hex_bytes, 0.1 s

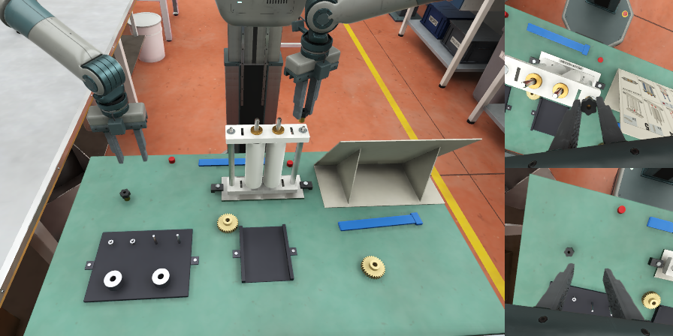R -309 654 624, 1 100 1, 99 -1 16, 53. L 155 527 687, 0 100 0, 84 0 54, 28. Base. Camera 1602, 3 74 67, 100 -4 0

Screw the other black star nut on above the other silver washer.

81175D8E38068007C9953800800800800800800FE9800800800
